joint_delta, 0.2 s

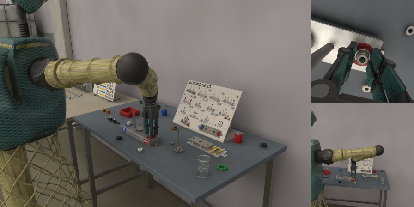R joints 135 77 22 129 -98 -66 52, 500 -425 65, -1 0 -100, -6 -100 0, 29. Torso joints 732. Base. Camera -377 -1515 668, 61 73 -30, 76 -65 -4

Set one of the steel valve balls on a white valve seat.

R500500500500499500500506 B500500500
